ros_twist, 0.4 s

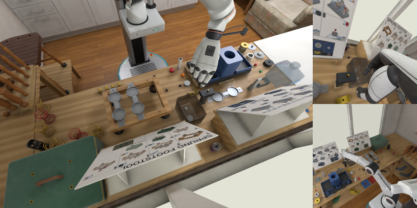R 821 116 216, -1 0 -100, 77 -64 0, 26, tips 22 33 176, 22 100 178, 8 62 105, -14 57 94, -30 56 85. Base. Camera 1149 -249 798, -44 15 -89, 36 93 -2

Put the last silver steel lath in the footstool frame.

twist: {linear: {x: 0.044, y: 0.232, z: 0.025}, angular: {x: 0.08, y: -0.04, z: 0.46}}
gripper: {position: 0.026}
thumb: {thumb_x: 0.000, thumb_y: 0.000, thumb_z: 0.000}
index: {index_x: 0.000, index_y: 0.000, index_z: 0.000}
middle: {middle_x: 0.000, middle_y: 0.000, middle_z: 0.000}
ring: {ring_x: 0.000, ring_y: 0.000, ring_z: 0.000}
little: {little_x: 0.000, little_y: 0.000, little_z: 0.000}
cmd_vel: {linear: {x: 0.000, y: 0.000}, angular: {z: 0.000}}
